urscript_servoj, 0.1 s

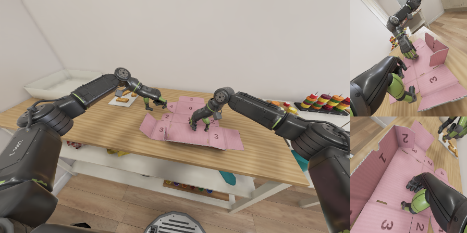R joints 81 27 -83 78 94 -69 -32, 526 -64 23, -3 -20 -98, 17 96 -20, 41, tips 15 19 124, 21 75 125, 4 75 125, -12 76 122, -28 78 109. L joints 82 41 -77 66 129 -73 -70, 554 165 107, 1 -25 -97, -3 97 -25, 33, tips 16 -14 110, 15 -80 110, 6 -44 74, -10 -40 66, -21 -39 59. Torso joints 381. Base. Head 8 43. Camera 101 12 495, 73 10 -68, 14 -99 0
servoj([1.4067, 0.4636, -1.4508, 1.3573, 1.6406, -1.1992, -0.5511]) # right
rq_move(146) # right
set_thumb([0.015, 0.019, 0.124]) # right
set_index([0.021, 0.075, 0.125]) # right
set_middle([0.004, 0.075, 0.125]) # right
set_ring([-0.012, 0.076, 0.122]) # right
set_little([-0.028, 0.078, 0.109]) # right
servoj([1.4340, 0.7229, -1.3485, 1.1548, 2.2526, -1.2747, -1.2182]) # left
rq_move(167) # left
set_thumb([0.016, -0.014, 0.110]) # left
set_index([0.015, -0.080, 0.110]) # left
set_middle([0.006, -0.044, 0.074]) # left
set_ring([-0.010, -0.040, 0.066]) # left
set_little([-0.021, -0.039, 0.059]) # left
set_torso([0.381])
set_base([0.000, 0.000, 0.0000])
set_head([0.1382, 0.7505])

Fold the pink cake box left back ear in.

servoj([1.3914, 0.4501, -1.4771, 1.3435, 1.6173, -1.1971, -0.5458]) # right
rq_move(115) # right
set_index([0.021, 0.098, 0.125]) # right
set_middle([0.004, 0.076, 0.126]) # right
set_little([-0.028, 0.077, 0.109]) # right
servoj([1.4550, 0.6800, -1.3877, 1.0798, 2.2616, -1.2493, -1.2217]) # left
rq_move(166) # left
set_thumb([0.015, -0.013, 0.110]) # left
set_head([0.1367, 0.7503])
